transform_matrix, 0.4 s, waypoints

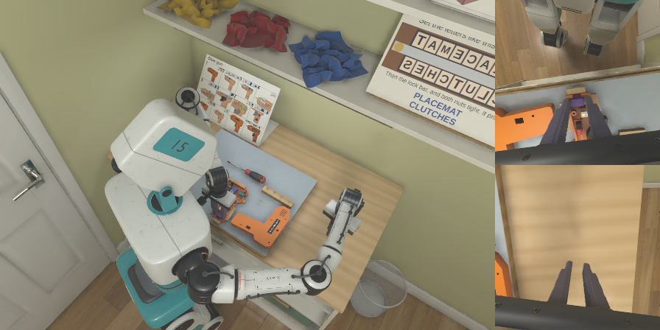R 590 -271 86, -1 0 -100, 18 -98 0, 22. L 289 67 55, 0 0 -100, -35 94 0, 31. Base. Camera -85 -565 1342, 38 48 -79, 82 -58 4
right matrix: 0.983 0.182 -0.007 0.590 0.182 -0.983 -0.002 -0.271 -0.007 0.001 -1.000 0.086; gripper: 0.022
left matrix: -0.937 -0.349 -0.003 0.289 -0.349 0.937 0.000 0.067 0.003 0.002 -1.000 0.055; gripper: 0.031
base: 0.000 0.000 0.000

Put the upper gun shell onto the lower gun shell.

right matrix: 0.983 0.182 -0.007 0.590 0.182 -0.983 -0.002 -0.271 -0.007 0.001 -1.000 0.087
left matrix: -0.999 -0.046 -0.002 0.307 -0.046 0.999 0.001 0.042 0.002 0.001 -1.000 0.080; gripper: 0.071
